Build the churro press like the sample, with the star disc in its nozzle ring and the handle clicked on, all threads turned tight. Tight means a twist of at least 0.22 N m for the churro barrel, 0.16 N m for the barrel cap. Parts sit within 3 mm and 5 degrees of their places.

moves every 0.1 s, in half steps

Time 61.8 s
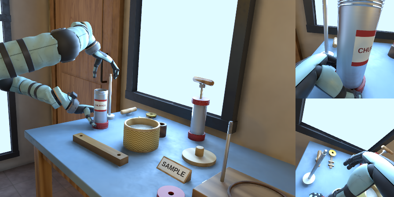C514 R457542515495598519597501523071t512498604i518581605m503581605e441509425 L454592501569564466456500410061t515497604i517424605m503423606e346559525

R515454585540500508500 Lt501472496
R513466572538500505500
R510482550534500505500
R504494530524500504500e497510511
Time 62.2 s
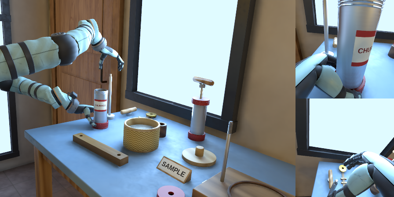C514 R460537530489590543597500523070t513498605i518580605m503581605e438513431 L454592502569564466456500410061t514497604i517423605m503423606e346559525

Lt501473497
hold
hold
R499518498t500505500i500494500m500494500
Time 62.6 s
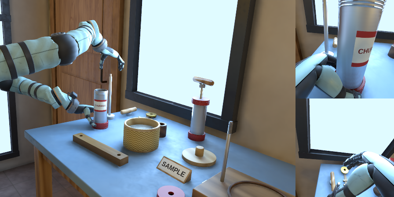C514 R460537531489589545597500523070t513498605i518580605m503581605e438512431 L454592501569564466456500410061t514497604i517424605m503423606e346559525

R502540499503500501500t500511500i500489500m500488500
R502546499t500511500i500488500m500488500
R499544498t500511500i500488500m500488500 Lt501472497i500517500m501508499
R496538498t500511500i500489500m500489500
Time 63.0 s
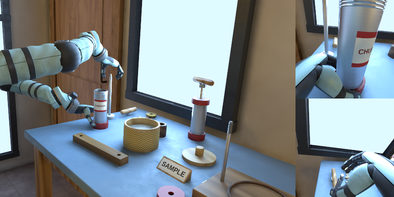C514 R461547531489588546597500523042t513511605i518565605m503566605e440517430 L454592501569564466456500410061t513497604i517423605m503423605e346559525

R496530498t500510500i500495500m500495500
R497514499t500503500i500496500m500495500
R497504499t500503500
Rt500504499i500495499m500498500
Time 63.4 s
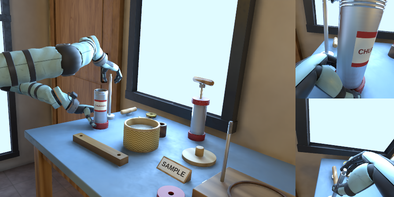C514 R461551531489588546597500523030t513517605i518560605m503560605e441520430 L454592502569564466456500410061t513496604i518423606m504422605e346559525

Rt500502500i500499500
Rt500502500i500498500m500498500
Rt500504500i500496500m500495500
Rt500505500
Rt500505500i500495500m500495500
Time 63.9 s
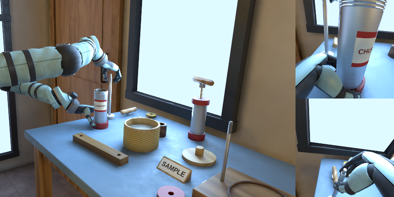C514 R461551531489588546597500523019t513523604i518554605m503555605e441520430 L454592501569564466456500410061t513496604i518423606m504422605e346559525

Rt500504500i500496500m500495500
Rt500504500i500496500m500495500
Rt500504500i500495500m500495500
Rt500505500i500496500m500495500
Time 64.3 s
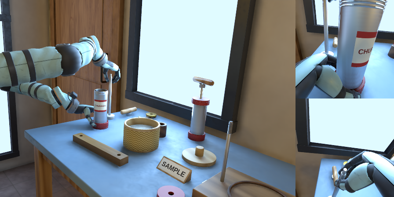C514 R461551531489588546597500523010t513527605i518550605m503550605e441520430 L454592501569564466456500410061t513496604i518423606m504422605e346559525

R498496497t500505500i500495500m500495500
Rt499500500i500495500m500499500
hold
Rt500509497i499496498m500497498
